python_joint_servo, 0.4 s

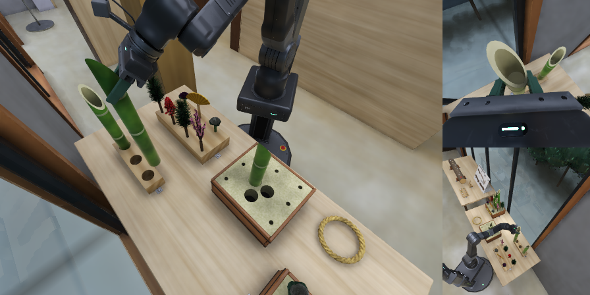R joints 17 26 82 -44 39 -118, 611 -320 437, 44 -59 -67, -80 -60 0, 43. Torso joints 452. Camera 880 37 736, -55 -19 -82, -33 95 0
arm.servo_j([0.296, 0.454, 1.423, -0.767, 0.686, -2.051])
arm.gripper.move(0.043)
torso.move(0.452)

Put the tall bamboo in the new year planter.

arm.servo_j([0.060, 0.436, 1.425, -0.898, 0.984, -1.688])
arm.gripper.move(0.033)
